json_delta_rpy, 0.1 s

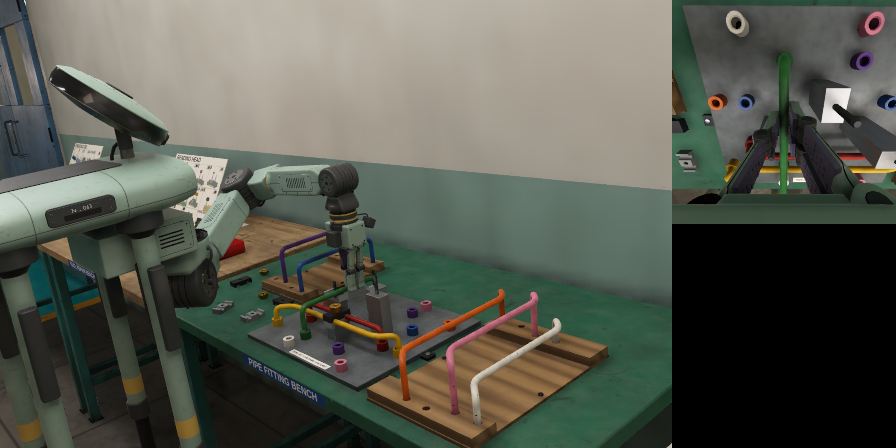R 555 -174 90, 0 0 -100, 0 -100 0, 11. Base. Camera -365 -1365 652, 58 77 -27, 77 -62 -13

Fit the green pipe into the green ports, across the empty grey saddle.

{"arm": {"position": {"x": 0.0, "y": 0.0, "z": -2.4}, "grip": 0.00}}
